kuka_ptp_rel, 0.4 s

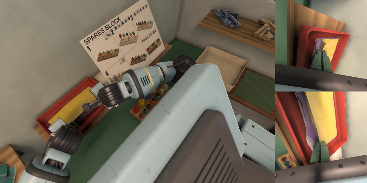R joints 113 28 -84 100 -120 85 -19, 588 -99 381, 65 0 -76, 76 1 65, 2. L joints 112 27 -83 101 58 -86 -17, 583 94 383, 66 0 -75, 75 1 66, 2. Torso joints 487. Base. Camera 195 27 969, 38 -38 -84, -76 -64 -6

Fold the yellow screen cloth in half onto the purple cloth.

R: PTP_REL {A1 0.19, A2 -0.22, A3 0.16, A4 -0.97, A5 0.28, A6 -0.22, A7 -0.73}
R: GRIP(16.7)
L: PTP_REL {A1 0.21, A2 -0.34, A3 0.16, A4 -1.09, A5 0.25, A6 0.20, A7 -0.76}
L: GRIP(16.3)
